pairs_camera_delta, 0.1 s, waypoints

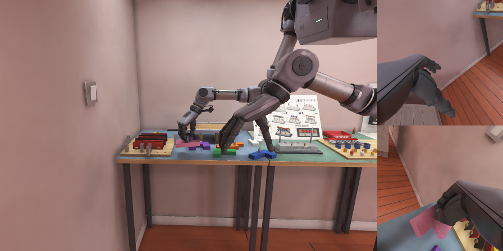R -7 66 1110, 0 97 25, -84 14 -53, 5, tips 15 34 124, 21 55 126, 5 54 125, -12 43 56, -28 40 51. L 149 55 566, 1 99 15, 100 0 -9, 96, tips 15 12 123, 26 -105 124, 5 -106 125, -16 -106 122, -40 -102 103. Base. Camera 415, 0 -97 -24

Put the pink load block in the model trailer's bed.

R: position x=+0 y=-25 z=-6 rotation rx=+0.0 ry=+0.5 rz=+0.0 grip=-5 thumb thumb_x=+3 thumb_y=+21 thumb_z=-8 index index_x=-1 index_y=-12 index_z=-5 middle middle_x=+0 middle_y=-8 middle_z=-4 ring ring_x=+0 ring_y=+0 ring_z=+0 little little_x=+0 little_y=+0 little_z=+0 | L: position x=-1 y=+0 z=+0 | base forward=+0 left=+0 turn_left=+0.0
